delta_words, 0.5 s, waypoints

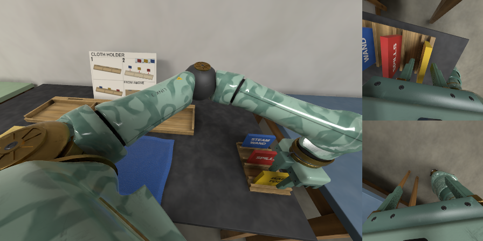R 465 279 -310, -1 100 -1, -69 -1 -73, 110. L 298 383 154, 0 100 0, -11 0 -99, 42. Base. Head 45 43. Camera 457, 0 68 73, 100 0 0

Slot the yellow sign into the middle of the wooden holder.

R right 0 L down 8 tipaway 0 close 42 B500500500 E499500
